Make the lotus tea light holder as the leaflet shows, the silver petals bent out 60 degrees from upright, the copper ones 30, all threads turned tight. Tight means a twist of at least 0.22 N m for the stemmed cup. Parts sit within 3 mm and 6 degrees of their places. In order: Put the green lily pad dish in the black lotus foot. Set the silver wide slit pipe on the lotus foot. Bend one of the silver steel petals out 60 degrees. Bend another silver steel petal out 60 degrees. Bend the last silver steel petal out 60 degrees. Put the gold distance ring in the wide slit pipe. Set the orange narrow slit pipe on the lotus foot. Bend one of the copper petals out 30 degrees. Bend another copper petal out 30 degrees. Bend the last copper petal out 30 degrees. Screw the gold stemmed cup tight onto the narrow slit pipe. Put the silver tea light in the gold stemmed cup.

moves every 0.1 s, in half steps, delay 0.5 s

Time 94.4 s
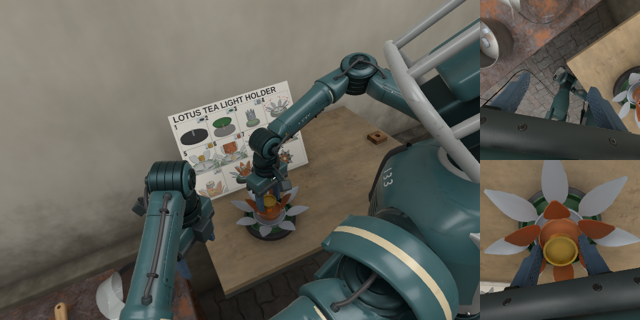C540 R501660389500600500441500419052e563586427 L462631333500600500543501590084e462599262

R500500500500376500500
R500500500500376500500
R500500500500378500500
R500500500500376500500
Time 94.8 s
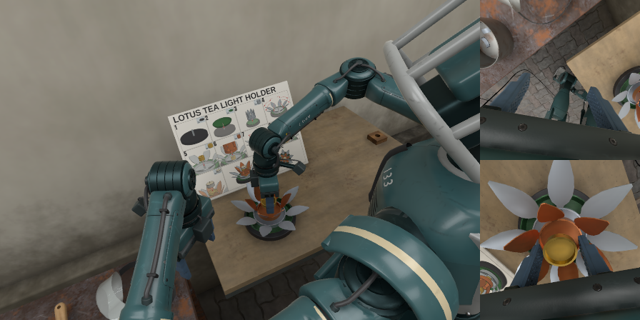C540 R501660389500600500526500403052e563588428 L462631333500600500543501590084e462599262

R500500500500378500500e500504500
R500502500500376500500
R500500500502376501500
R500500500499376502500
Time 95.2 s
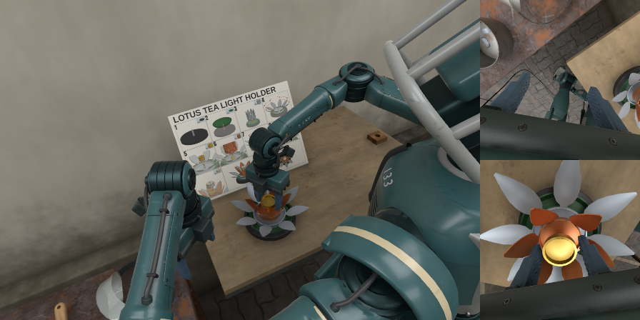C540 R501660389500600500592500461052e563592429 L462631333500600500543501590084e462599262

R500500500500376500500
R500500500500378500500
R498500499502382501500
R500500500502394501500
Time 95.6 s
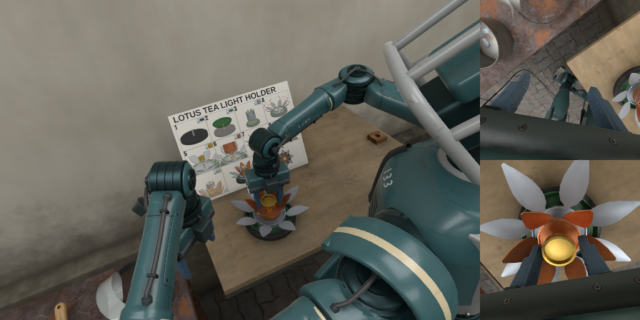C540 R501660389500600500588500547052e563593429 L462631333500600500543501590084e462600262

R501500498500434500500
hold
R500500500500496500500
hold
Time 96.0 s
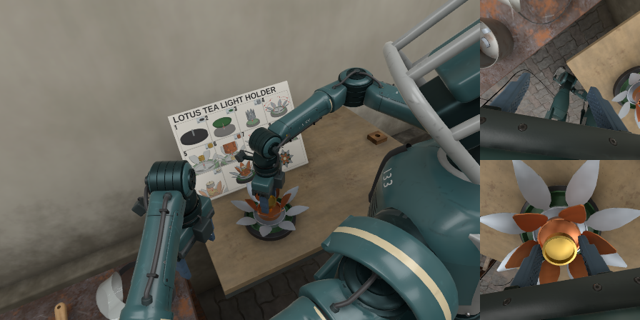C540 R501660389500600500519500598052e563596429 L462631333500600500543500590084e462600262

hold
R500500500500512500460
R500500500500528500460e502494501
R500500500500566500460
